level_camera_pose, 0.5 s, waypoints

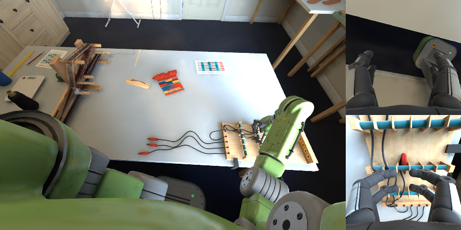R 436 670 275, -1 100 0, -5 0 -100, 23, tips 18 -19 131, 18 19 131, -18 20 131, -18 -19 130. L -469 648 109, 0 100 0, 99 0 15, 126, tips 18 74 147, 18 -74 147, -18 -74 147, -18 74 147. Base. Camera 1469, 0 86 51, 100 0 0
R609668319499600500495500400023t500500500i500500500m500500500r500500500 L383662277500600500599500515126t500500500i500500500m500500500r500500500 B500500500

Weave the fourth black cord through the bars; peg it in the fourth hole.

R623668318500600500495500400023
